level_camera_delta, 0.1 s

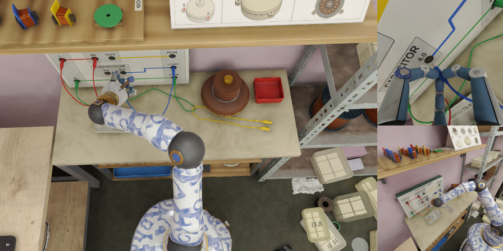R -255 1025 574, 9 64 76, 21 74 -64, 9, tips 0 -11 131, 11 6 132, -12 6 132. Base. Camera 1129, 0 93 36, 100 1 0

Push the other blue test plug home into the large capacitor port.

R499501508496499500491t500501500i487497491m514498490 B500500500
